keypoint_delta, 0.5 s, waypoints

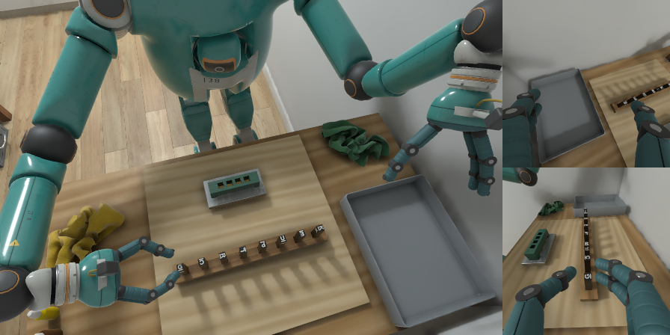R -144 561 74, 81 54 23, 28 0 -96, 26, tips 0 -23 146, 12 21 147, -12 21 147. L 322 420 197, -9 74 -66, -99 -1 13, 126, tips 0 75 145, 12 -74 147, -12 -74 147. Base. Camera 1551, 2 89 45, 100 -3 0

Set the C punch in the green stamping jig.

R518506505503500489496500511t500506498i500496499m500496499 L500500500 B500500500
